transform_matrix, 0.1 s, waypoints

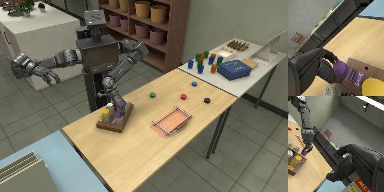R 400 -364 353, 38 32 -87, 67 55 50, 55, tips 12 6 104, 20 73 105, 5 73 105, -8 34 55, -18 33 50. L 536 -60 114, 0 0 -100, -95 -31 0, 38, tips 13 -13 105, 20 -64 106, 5 -62 106, -9 -36 47, -18 -35 43. Base. Camera 1409 -392 970, -68 40 -61, 49 87 2
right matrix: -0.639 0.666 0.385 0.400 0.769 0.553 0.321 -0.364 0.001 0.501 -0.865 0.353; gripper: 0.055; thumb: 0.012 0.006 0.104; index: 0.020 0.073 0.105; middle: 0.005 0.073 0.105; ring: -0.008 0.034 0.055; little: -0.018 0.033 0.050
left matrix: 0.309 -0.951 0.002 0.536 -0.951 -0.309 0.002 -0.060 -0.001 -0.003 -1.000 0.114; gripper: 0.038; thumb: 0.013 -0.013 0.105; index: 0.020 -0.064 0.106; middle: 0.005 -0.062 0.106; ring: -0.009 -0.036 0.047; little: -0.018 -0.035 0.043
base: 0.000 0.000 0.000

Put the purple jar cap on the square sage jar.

right matrix: -0.638 0.668 0.384 0.400 0.770 0.555 0.314 -0.364 -0.003 0.496 -0.869 0.353; gripper: 0.054; middle: 0.005 0.074 0.105; ring: -0.008 0.034 0.054
left matrix: 0.301 -0.954 0.002 0.536 -0.954 -0.301 0.002 -0.060 -0.002 -0.003 -1.000 0.113; gripper: 0.023; thumb: 0.014 -0.028 0.103; index: 0.019 -0.055 0.104; middle: 0.005 -0.055 0.104; ring: -0.008 -0.035 0.048; little: -0.018 -0.034 0.044
